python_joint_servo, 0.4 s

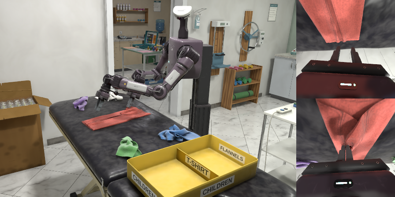R joints 16 31 -42 114 -57 -62 79, 437 -45 898, 42 24 -87, -48 87 0, 3. L joints 38 9 -28 73 -24 -86 63, 668 144 956, 41 23 -88, -30 95 10, 34. Torso joints 812. Base. Camera 641 1848 1576, -17 -94 -31, -98 18 2
right.servo_j([0.271, 0.534, -0.724, 1.983, -0.991, -1.075, 1.386])
right.gripper.move(0.003)
left.servo_j([0.660, 0.154, -0.494, 1.279, -0.417, -1.495, 1.094])
left.gripper.move(0.034)
torso.move(0.812)
base.move(0.000, 0.000, 0.000)

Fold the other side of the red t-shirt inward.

right.servo_j([0.274, 0.680, -0.901, 2.160, -0.562, -1.074, 1.211])
left.servo_j([0.661, 0.153, -0.495, 1.275, -0.416, -1.493, 1.094])
